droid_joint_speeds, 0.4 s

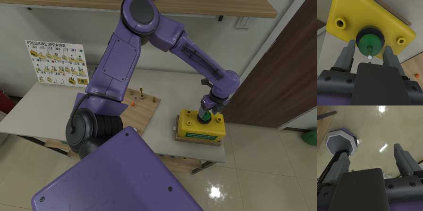R joints 153 6 -54 79 48 -96 -26, 416 -569 465, 0 0 -100, 0 -100 0, 94. L joints 124 27 43 105 -45 -67 -44, 485 133 212, 1 0 -100, -87 49 0, 60. Torso joints 821. Base. Head 48 56. Camera 98 53 745, 37 42 -83, 74 -67 0

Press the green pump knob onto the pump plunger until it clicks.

[0.00, 0.00, 0.00, 0.01, 0.00, 0.01, -0.01, 0.00, 0.33, -0.27, -0.33, 0.02, 0.41, 0.27, 1.51, 0.37, 0.002, 0.000, 0.000, 0.000, 0.00, 0.00]
